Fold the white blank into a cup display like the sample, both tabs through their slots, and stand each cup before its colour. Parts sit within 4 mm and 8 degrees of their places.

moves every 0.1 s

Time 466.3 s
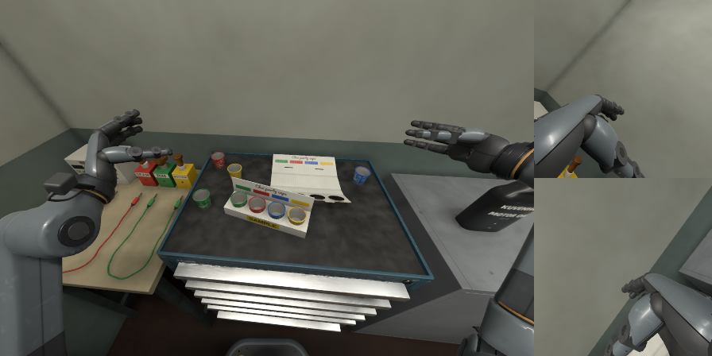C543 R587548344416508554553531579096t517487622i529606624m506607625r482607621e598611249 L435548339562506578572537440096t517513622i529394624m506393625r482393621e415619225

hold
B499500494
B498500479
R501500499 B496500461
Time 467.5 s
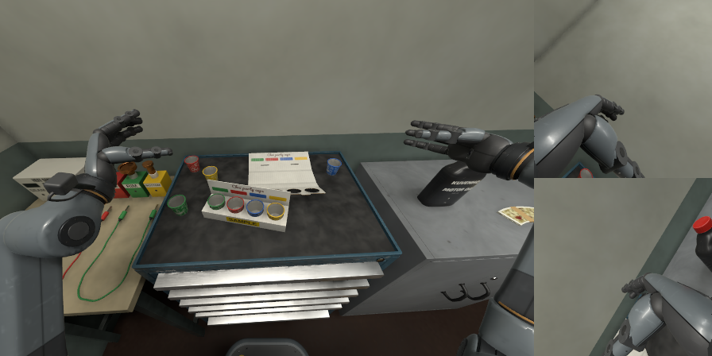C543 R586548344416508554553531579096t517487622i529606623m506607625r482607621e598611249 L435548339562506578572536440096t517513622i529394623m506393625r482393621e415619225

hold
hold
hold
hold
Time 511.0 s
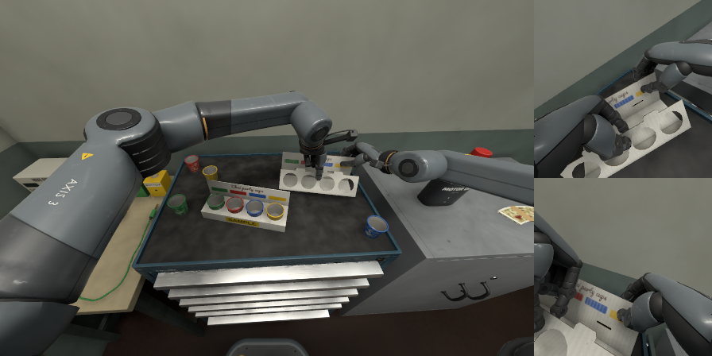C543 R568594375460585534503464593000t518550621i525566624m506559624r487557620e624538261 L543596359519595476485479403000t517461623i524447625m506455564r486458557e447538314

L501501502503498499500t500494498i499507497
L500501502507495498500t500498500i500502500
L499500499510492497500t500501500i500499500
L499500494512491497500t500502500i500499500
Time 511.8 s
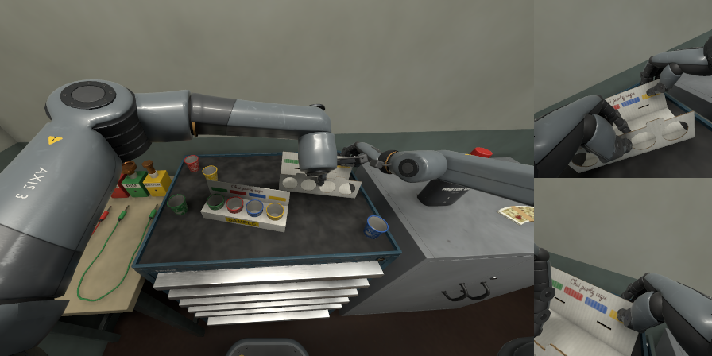C543 R568594375460585534503464593000t518550621i525566624m506559624r487557620e624538261 L542594351529595509505508400000t516466623i524443625m506455564r487458557e444527311

R500504500 L497492468513490497500t501521500i502483500m500502507r500502508
L497492468512490497500t500515500i501486500m500500506
L498497470512491497500t500506500m500500505r500501505e518494498
L498502474511491497500
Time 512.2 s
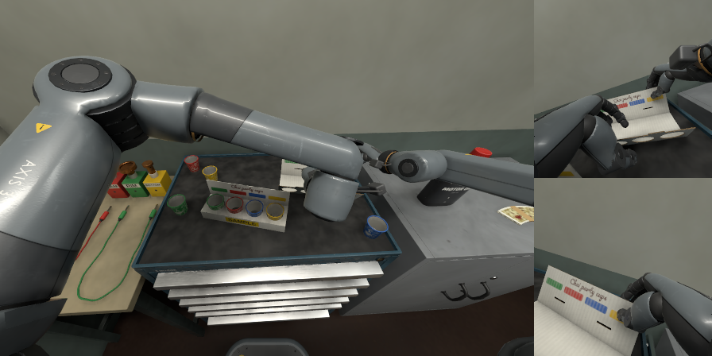C543 R568594375460585534503464593000t518550621i525566624m506559624r487556620e624538261 L540592338531590531520526405026t517484623i526426625m506457572r487460565e449522310

L498504482509492498500
L498505490507494499500
L499504496504497499500
hold
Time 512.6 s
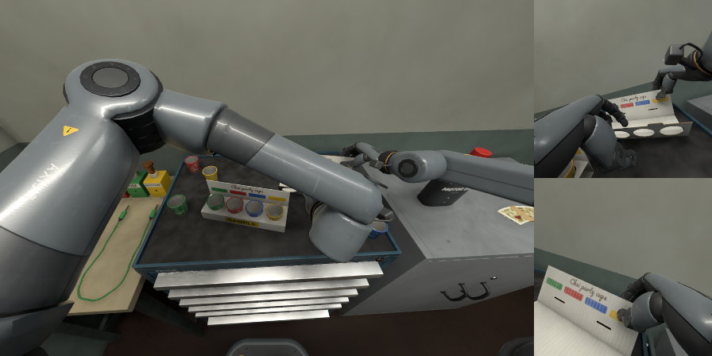C543 R568594375460585534503464593000t518550621i525566624m506559624r487556620e624538261 L540593333531585543529535411026t517483623i526425625m506457574r487460566e455523309

Rt498505498r500501500
Lr500500501
R500504499 L500502499500500500500
L501510497502497498500
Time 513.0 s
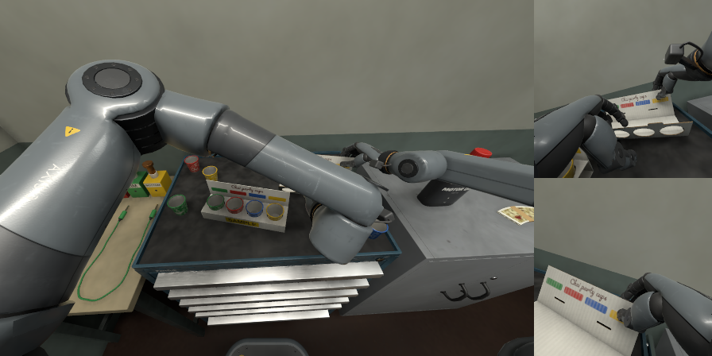C543 R568594375460585534503464593000t518550621i525566624m506559624r487557620e624538261 L540594333531584544530535411026t517483623i526425625m506457574r487460567e456523309

L501518495505494496500
L503518501507492494500
L504513510508491493500e524509497
L504505517510494495500e522499494
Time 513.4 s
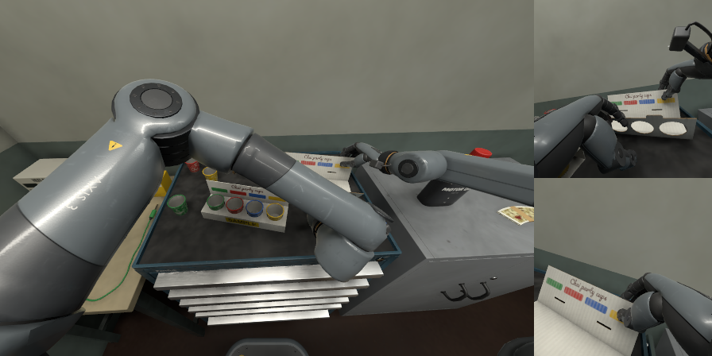C543 R568594374460585534503464593000t518550621i525566624m506559624r487557620e624538261 L541600335532576556543541419026t517483623i526425625m506457574r487460567e464528309

L504498521512498497500e514496495
L504497524512500498500e510500497
L503500526511500498500
L503505527510500499500
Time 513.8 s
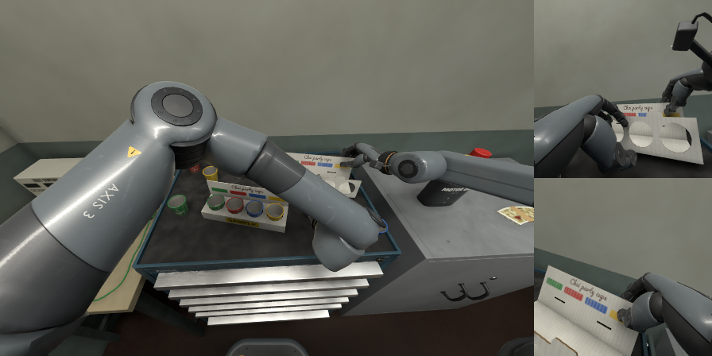C543 R568594375460585534503464593000t518550621i525566624m506559624r487557620e624538261 L543600346534564568545553428025t517483623i526426625m506457574r487460567e470528308

L503509525509500499500
L503513521507500499500i500498500
L503514517
L502507513496500501500
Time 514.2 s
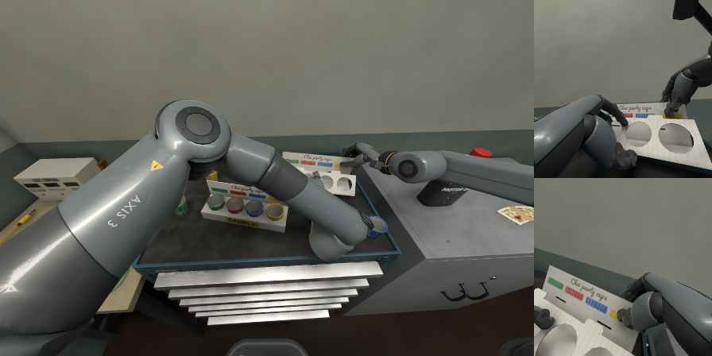C543 R568594375460585534503464593000t518550621i525566624m506559624r487557620e624538261 L544604354535559573545558432026t517483623i526424625m506457574r487460567e473534308

L501501511489500502500
L501498511485500502500t501499500i500501500r500500499
L501498511483500502500
L500498511484504505500m500500499r500500498
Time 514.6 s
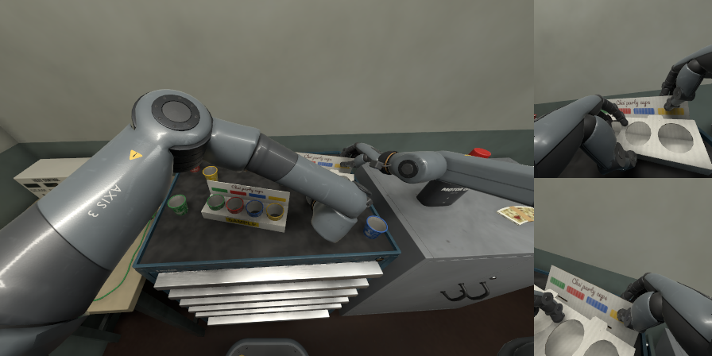C543 R568594375460585535503464593000t518550621i525566624m506559624r487557620e624538261 L544604357532574559543544421027t516484623i526424625m506457574r487460566e468531309

R499505501 L498499511485508508500
L498499510487510509500
L497499509490510508500
L498499506493509505500
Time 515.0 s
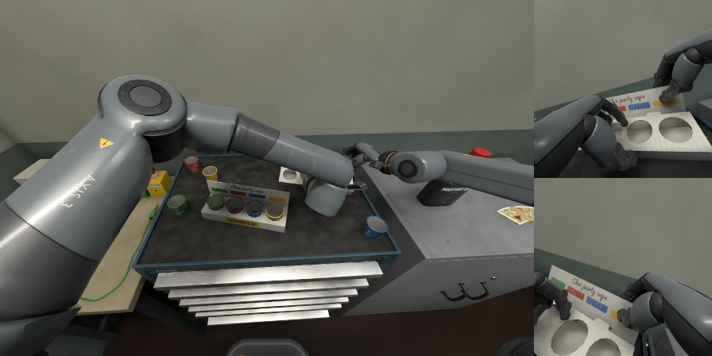C543 R568594375460585535503464593000t518550621i525566624m506559624r487557620e624538261 L543604360530586541526534410027t517484623i526425625m506457573r487460565e460527310

L498499504495506503500
hold
hold
hold
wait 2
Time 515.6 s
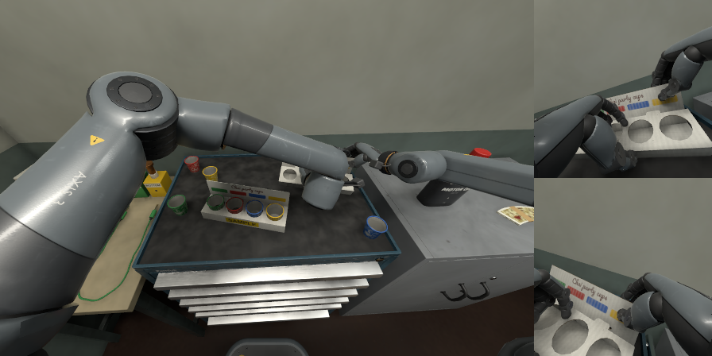C543 R568594375460585535503464593000t518550621i525566624m506559624r487557620e624538261 L543603361530588537522532408026t517484623i526425625m506457573r487460565e457526310

L500501502
R500504500 L501501502
hold
hold
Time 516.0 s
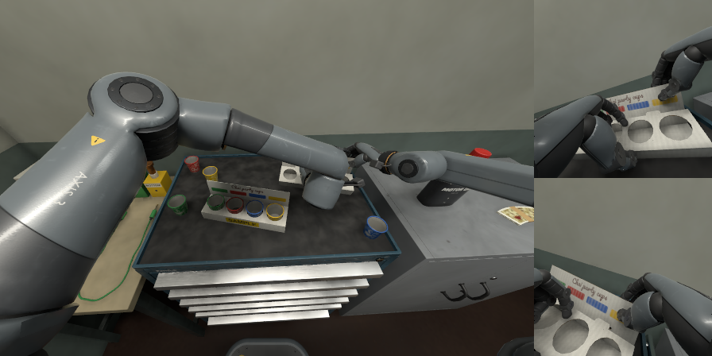C543 R568594375460585534503464593000t518550621i525566624m506559624r487557620e624538261 L543603361530588537522532408026t517484623i526425625m506457573r487460565e458526310

L500502502499502501500
L500502503498503502500
L500502504497503502500
Rm500492496r500499500 L500502504497503501500
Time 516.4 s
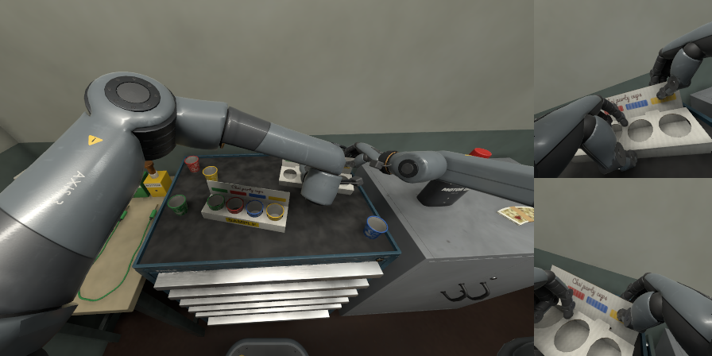C543 R568594375460585534503464593000t518550621i525566624m506559624r487557620e624538261 L543604362529590534518529406026t517483623i526425625m506457573r487460565e457526310

L500502504497503501500
L500502504498502501500
L500502503
L500502502
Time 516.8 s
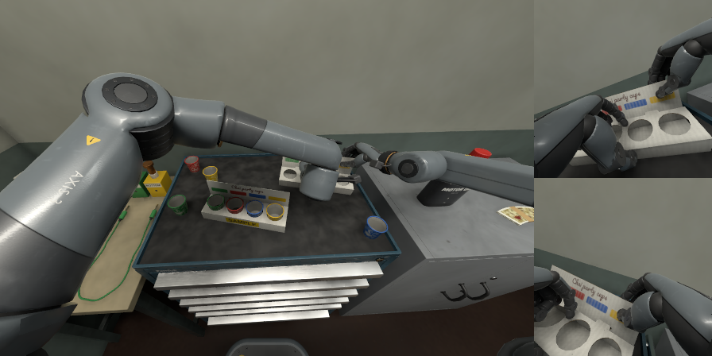C543 R568594375460585534503464593000t518550621i525566624m506558624r487556620e624538261 L543604362529591531515528405026t517483623i526425625m506457573r487460565e455527311

hold
hold
hold
L500501503499501501500
L500501504498503502500
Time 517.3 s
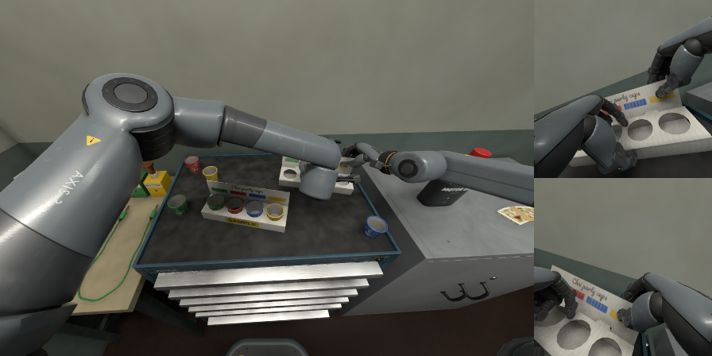C543 R568594375460585534503464593000t518550621i525566624m506558624r487556620e624538261 L543604363528591530514527405026t517483623i526425625m506457573r487460565e455527311

L499501505496505502500
L498502505495506503500
L498503505495506503500
L498502504495506503500
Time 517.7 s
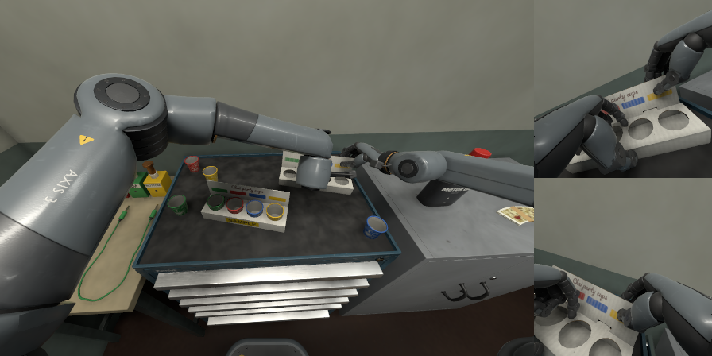C543 R568594375460585534503464593000t518550621i525566624m506558624r487556620e624538261 L542605364527594522505521402026t517484623i526425625m506457573r487460565e453527311

L498502503496505502500
L499503503496505502500
L499504503496504502500
R500505500
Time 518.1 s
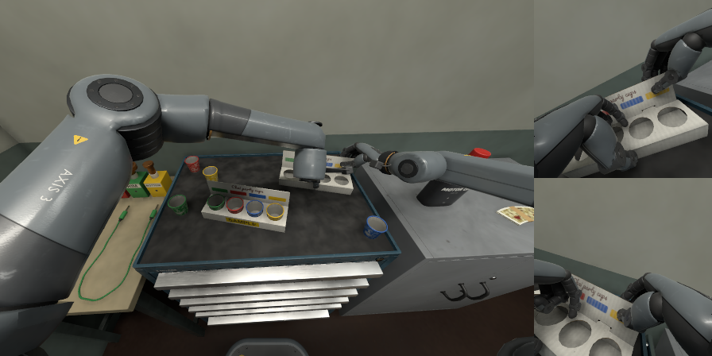C543 R568594375460585534503464593000t518550621i525566624m506558624r487556620e624538261 L542604365526595516498517401026t517484623i526426624m506457573r487460565e450527311

L499505502498501500500
hold
hold
L500505501500499501500
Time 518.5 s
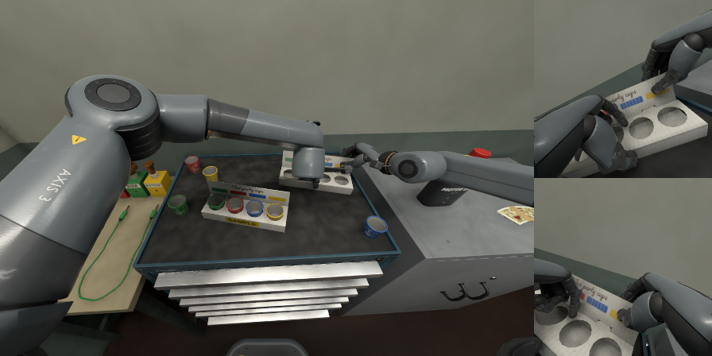C543 R568594375460585535503464593000t518550621i525566624m506558624r487556620e624538261 L542604365527595516497517401026t517484623i526426624m506457573r487460565e450527311

R500505500500500499500 L500505501501498500500
R499505498 L500505501501496499500
R499504497500500500500 L499505501502495499500
R499505496501500500500 L499504501502496499500
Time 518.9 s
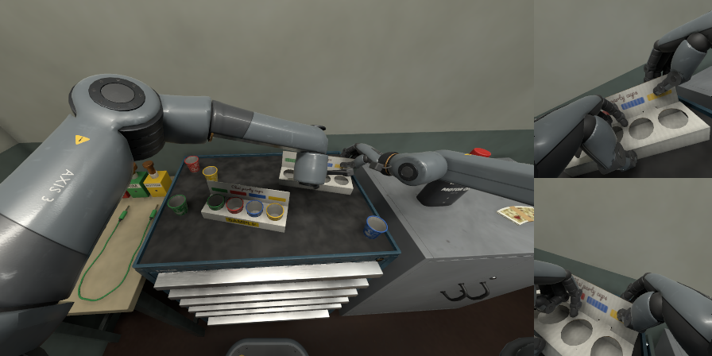C543 R568594374460584536503462593000t518550621i525566624m506559624r487556620e624537261 L542605365527594520502520402026t517484623i526425624m506457573r487460565e451527311

R499505496 L499504501502497499500
R497505495501499499500 L499504502501497499500
R497505495501499499500e499494499 L499504502501497500500
R498505496501500499500 L499503501500498500500
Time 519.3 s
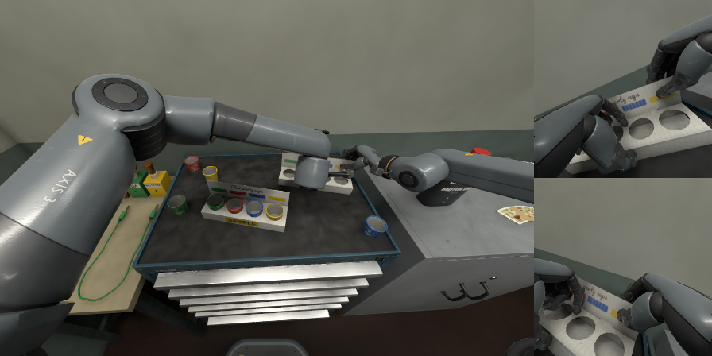C543 R567594372461584539503459591000t517550621i525566624m506559624r487556620e624535260 L542605365528593524506523403026t517484623i526425624m506457573r487460565e452527311

R498505497 L499503501
hold
Rt500505498r500501500
hold
hold
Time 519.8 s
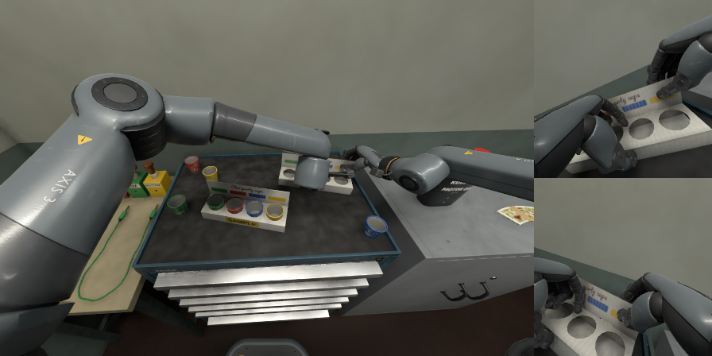C543 R567594371461583539503459591000t518550621i525565624m506559624r487557620e624534259 L542605365528593523506523403026t517484623i526425625m506457573r487460565e452527311

R499504500500500500500t500502499i500496499m500496498 L496497497500499500500t500499500i500499500
R499503501t499500500i500500501m500499500r500499500 L493490492501498498500t500504501i500494501r500500501
R499502501t500499500i500501500m500501500r500501500 L490483488503496493500t500509500i501490500m500500501
R499501501t499498500i500502500m500502500 L487482487505495490500t500511500i501490500r500500502
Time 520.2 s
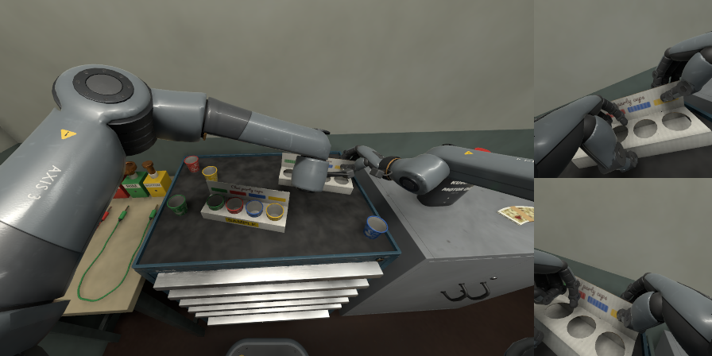C543 R567594371461583540503458591000t518549621i525567624m506560624r487557620e624534258 L539601361531591526510524404032t517487624i527420625m506457574r487460566e448524310

R499500501t499497500i500502499m500502499r500503500 L484482487507494488500
R500498501t499497500i500503500m500503500r500503500 L483482488508493487500t500504500
R500490501t499482501i501509500m500508500r499510500 L484484489507494488500
R502481500t500477503i501513501m500512501r499510500 L487487491505495491500
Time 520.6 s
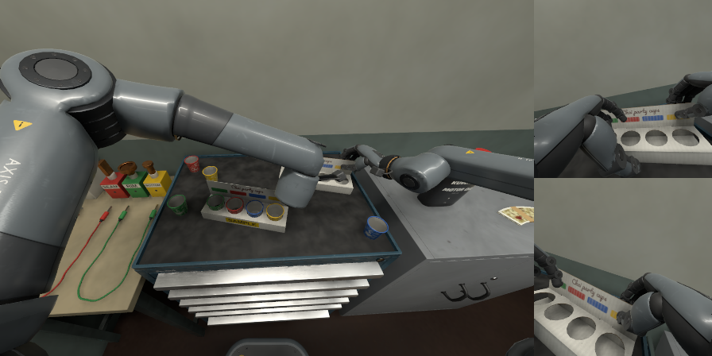C543 R567593371461583539503459591008t517543621i526571624m506564624r486562620e624534258 L533593356544581539524531408043t517495624i527414625m506457574r487460567e440520308

R505473497t500479502i501510500m500509500r499511501 L492492494503497495500
R509469494500500500500t500487501i500504500r499507501
R510476492i500498500m500501500
R509486492500501500500i500497500
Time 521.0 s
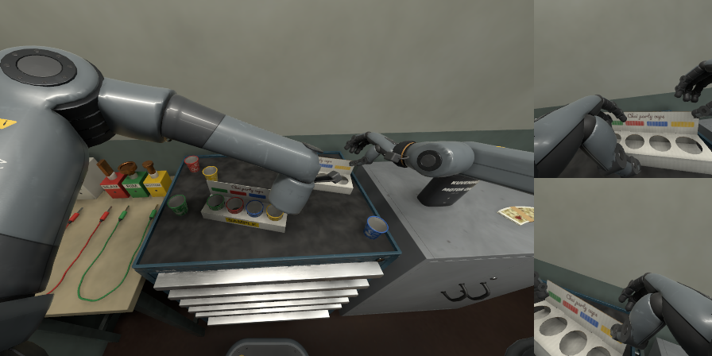C543 R570581369461584539502459591038t517522623i527580624m506573624r485573621e625531251 L531590355547577542528533410043t517495624i527414625m506457574r487460567e438519308

R508490493i500496500
R505492495i500496500
R502497497t500499500i500496500
hold
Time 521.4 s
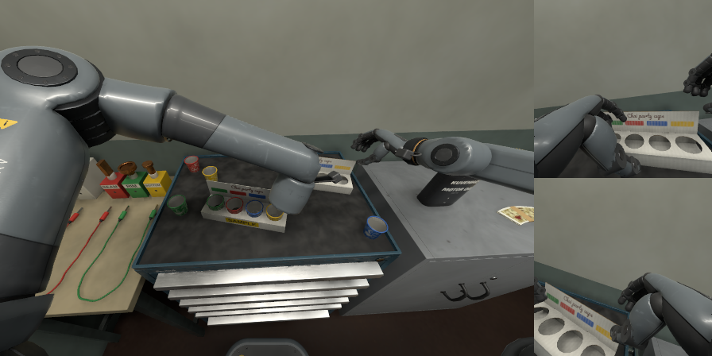C543 R573578366462584539503459591036t517521623i526575624m506573624r485573621e625530247 L531590355547578542528533410043t517495624i527414625m506457574r487460567e438519308

hold
R507498494500502500500t500496500i500503500m500504500r500504500 L488498502499498499500t500502500i500497500
R516494488500504500500t500490500i501509500m500509500r499510500 L476495503498496498500t500508500i501491500
R523492482500506500500t500485500i501514500m500514500r499513500 L467493502497494496500t500510500i501489500
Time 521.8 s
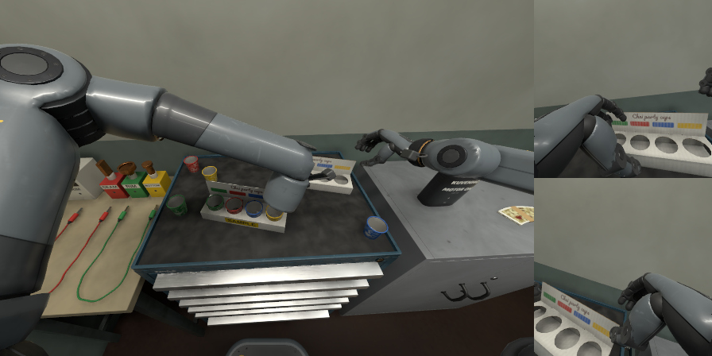C543 R576577364463584540506459591043t517517623i526577624m506577624r485577621e624528243 L526590355547578542531531410047t517497624i527410625m506457574r487460567e433519306

R530493477500508500500t500482500i502517500m500517500r499516500e498495466 L458493502496492495500t500508500
R536494474500510500500t500482500i502517500m500518500r498517500e495497461 L452495504496491494500
R537495473500512500500m500512500e493499460 L450497505495490494500
R538499473499512500500 L450498505495489493500
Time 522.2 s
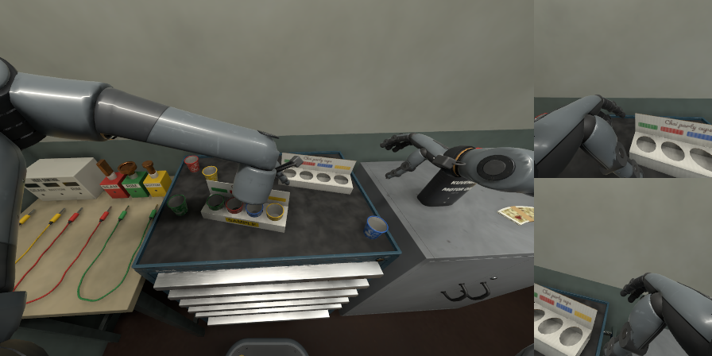C543 R591575353469584545520459589084t516496623i528597625m506597625r483597622e622526227 L506587357548576544544522413059t516505624i528402625m506457574r487460567e417517301

R537498474500512500500 L449498505495489493500
R538498473500512500500 L449499505494488493500
R538498473500512499500 L449499506494488493500e467500474
R536498474500511499500 L450499506495488493500e469501472
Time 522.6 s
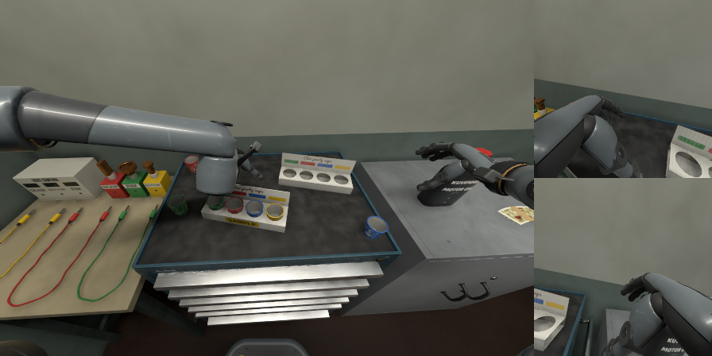C543 R608574342478583551536458584088t516494623i528599624m506599625r483598621e617525212 L484587360548574546561509421059t516505624i528402625m506457574r487460567e401518290

R533500477499509500500 L450500506495489493500e470503470
R528500481499506500500e493517478 L450501505495489493500e473505469
R521499487500504500500e495515484 L450502506495490493500e476505470
R513499492500502500500e496505490 L452503506495491494500
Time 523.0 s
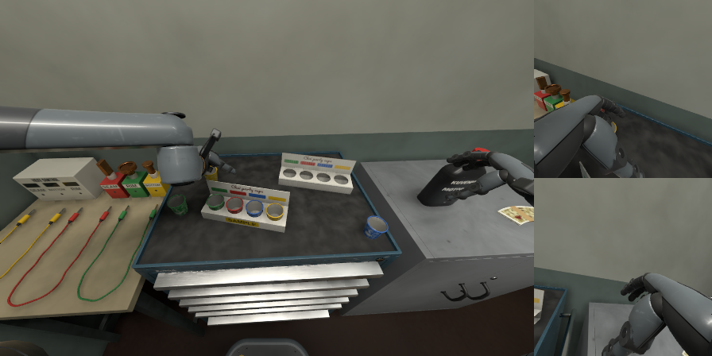C543 R620574333483583553544459580088t516494623i528599624m506599625r483598621e613530203 L462587362549572549573496432059t516505624i528402625m506457574r487460567e389520277

R506500496 L454504507496492495500
L462506506497494496500
L475507505499496498500
L486507504
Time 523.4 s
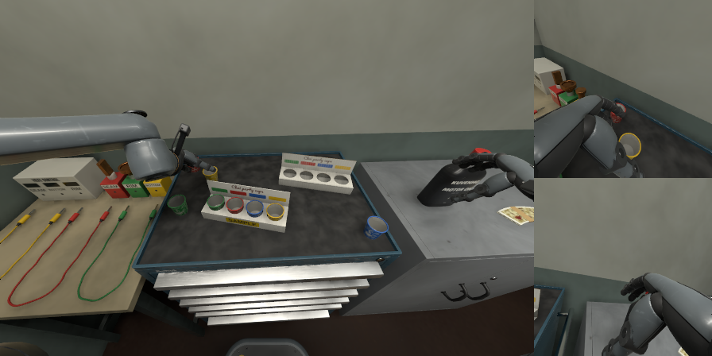C543 R622574332483584552544459580088t516494623i528599624m506599625r483598621e613530202 L447589365549572550579489439059t516505624i528402625m506457574r487460567e384523268

hold
hold
hold
hold
hold
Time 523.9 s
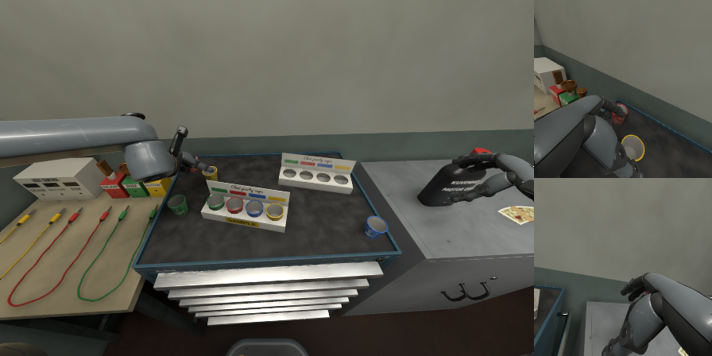C543 R622574332483584552544459580088t516494623i528599624m506599625r483598621e612530202 L445590365548572550579489439059t516505624i528402625m506457574r487460567e383523268

hold
R499500500 L500499500
L499499499
hold
hold
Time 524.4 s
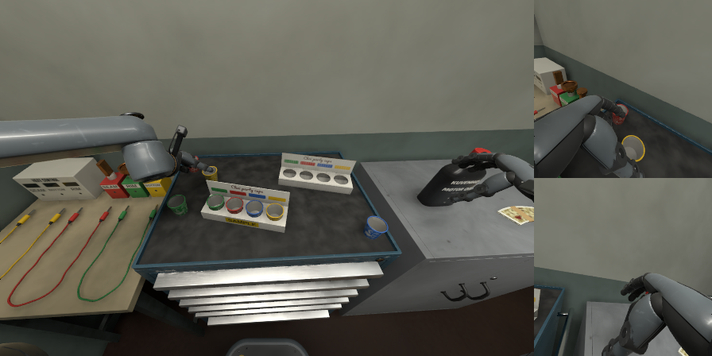C543 R622574332483584552544459580088t516494623i528599624m506599625r483598621e612529202 L445590365548572550579489439059t516505624i528402625m506457574r487460567e383523267

hold
L504512504t501498500i500503500
L507523508t500492500i499508500
L507526509t500489500i499512500
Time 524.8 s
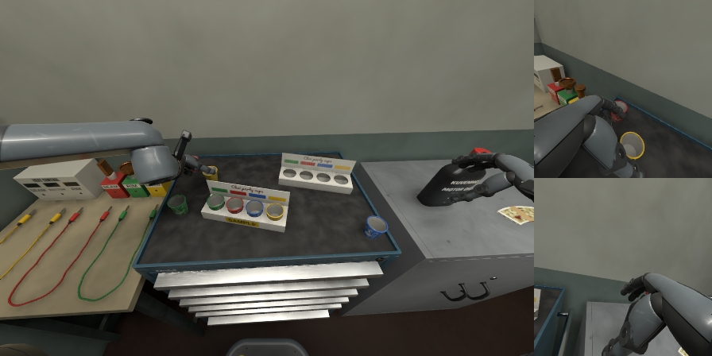C543 R622574332483584552544459580088t516494623i528599624m506599625r483598621e612529202 L446594367548572550579489439055t517503624i528406625m506457574r487460567e385524272

L506521507t500489500i499512500
R500500500 L504514504t500489500i499512500
L502507502t500489500i499512500
Lt500490500i499506500
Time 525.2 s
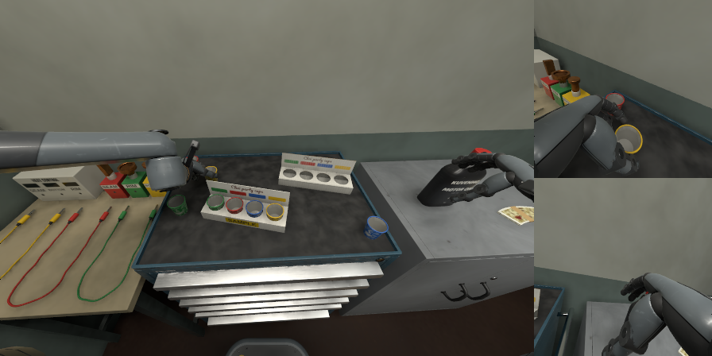C543 R622574332483584552544459580088t516494623i528599624m506599625r483598621e612529202 L448601369549572550579489439033t517489624i526421625m506457574r487460567e387526276

Lt500492500i500505500
L500500500t500502500r500500499
Lt500501499i499506499m500500498r500500497
Lm500500497
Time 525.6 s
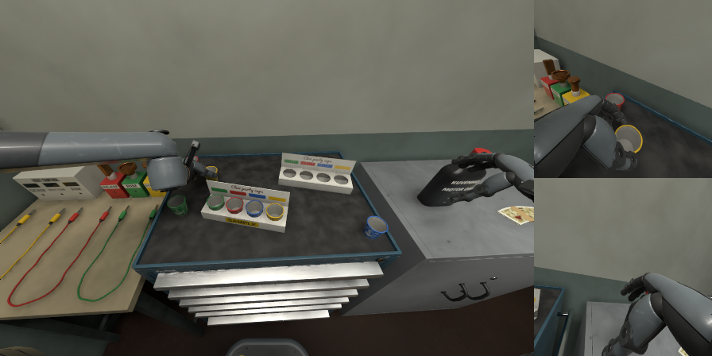C543 R622574332483584552544459580088t516494623i528599624m506599625r483598621e612529202 L448601369548572550579489439029t517487624i526425625m506457574r487460566e387526277

Lt501495499i500506499r500500497
L501499500t501493500m500500497r500500497
L506493499m500500497r500500497
L514486499m500500497e505493504
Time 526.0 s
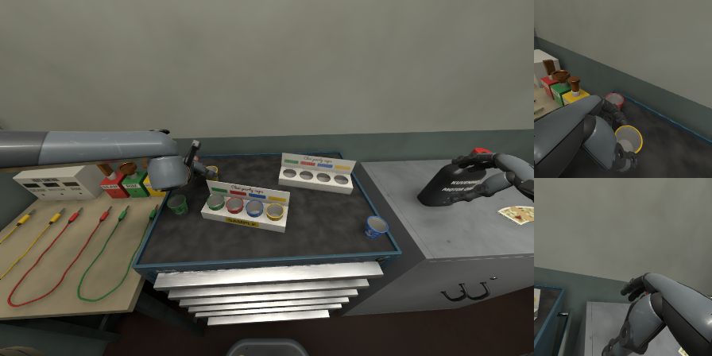C543 R622574332483584552544459580088t516494623i528599624m506599625r483598621e613529202 L449600369549572550579489439027t517486623i526427625m506457570r487460562e387526277

L527483497m500500497r500499498e512490512
L539483496i499505500m500499498
L547486496
L550488497
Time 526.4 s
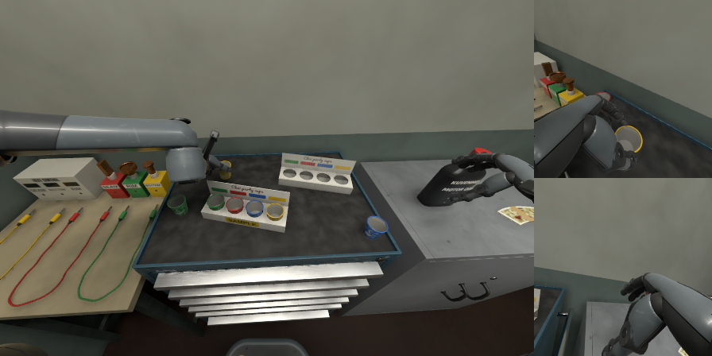C543 R622574332483584552545459580088t516494623i528599624m506599625r483598621e612529202 L464593368548572550579489439027t517485624i526427625m506456567r487459560e394522284

L550491496
L551492495e535493528
L552493495
L552493496t500494499i500506499r500499499
